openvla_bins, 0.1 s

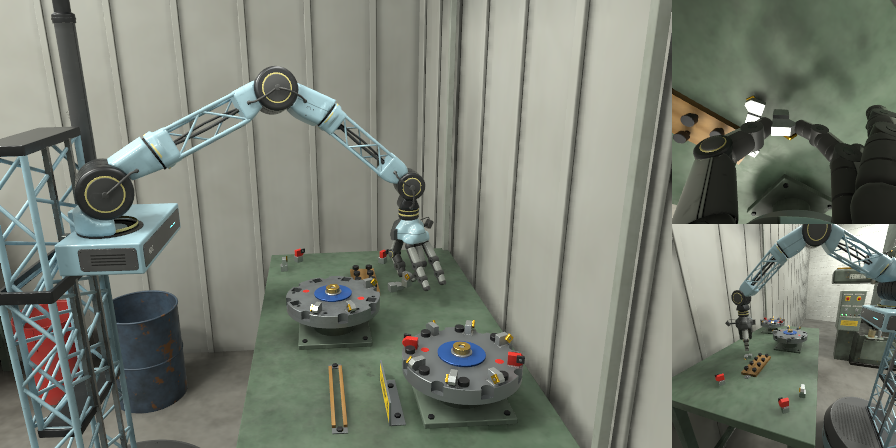R 219 148 1704, 3 95 30, 59 23 -78, 26, tips 0 -26 175, 30 111 168, 0 23 177, -30 108 170. Base. Camera 1595, -3 -95 -31

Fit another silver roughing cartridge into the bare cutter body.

119 114 117 128 139 131 19 128 128 128 128 126 129 128 128 128 128 128 128 128 128 128
